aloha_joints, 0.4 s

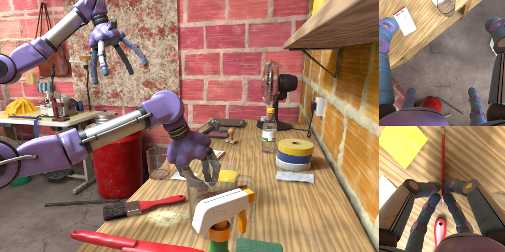R joints 43 14 60 158 95 -65, 809 -438 48, 41 -12 -91, -81 -50 -30, 15, tips 0 -17 179, 17 0 179, 0 17 179, -17 0 179. L joints 73 -19 57 75 -157 131, 747 -14 375, 17 -26 -95, -75 -66 4, 195, tips 0 110 179, 110 0 179, 0 -110 179, -110 0 179. Camera 318 -982 419, 60 76 -25, 78 -63 -2
[1.277, -0.332, 0.987, 1.302, -2.741, 2.280, 1.00, 0.000, 0.110, 0.179, 0.110, 0.000, 0.179, 0.000, -0.110, 0.179, -0.110, 0.000, 0.179, 0.749, 0.249, 1.055, 2.762, 1.654, -1.131, 0.07, 0.000, -0.017, 0.179, 0.017, 0.000, 0.179, 0.000, 0.017, 0.179, -0.017, 0.000, 0.179]

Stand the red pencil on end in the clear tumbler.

[1.277, -0.332, 0.987, 1.302, -2.741, 2.281, 1.00, 0.000, 0.110, 0.179, 0.110, 0.000, 0.179, 0.000, -0.110, 0.179, -0.110, 0.000, 0.179, 0.742, 0.250, 1.044, 2.778, 1.629, -1.130, 0.08, 0.000, -0.017, 0.179, 0.017, 0.000, 0.179, 0.000, 0.017, 0.179, -0.017, 0.000, 0.179]
